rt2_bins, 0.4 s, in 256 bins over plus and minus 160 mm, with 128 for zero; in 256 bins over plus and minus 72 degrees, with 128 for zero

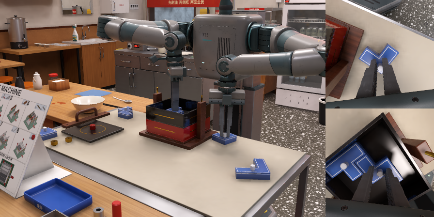R 474 24 126, -1 0 -100, -71 -71 0, 27. L 427 227 48, 0 0 -100, -51 86 0, 13. Base. Camera 1533 827 517, -74 -61 -29, -63 78 -1

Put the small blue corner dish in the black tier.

0 128 128 138 128 128 128 199 128 128 139 128 128 128 255 128 128 128
